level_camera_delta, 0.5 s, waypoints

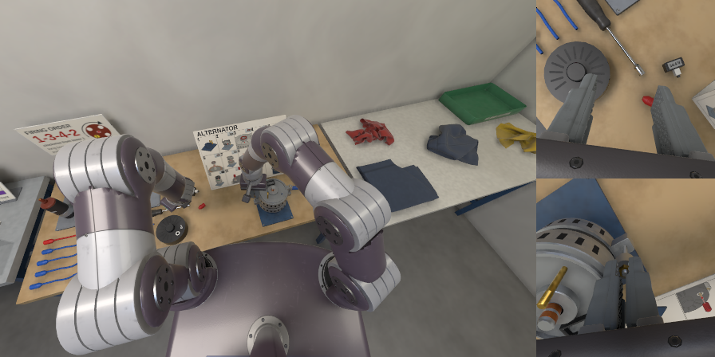R -54 731 381, 0 100 1, -100 0 3, 9. L -344 661 320, -48 84 28, 51 1 86, 52. Base. Head 0 58. Camera 882, 0 85 53, 100 0 0

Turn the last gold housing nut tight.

R499500498499633501491 L500500499500500500500 B500500500
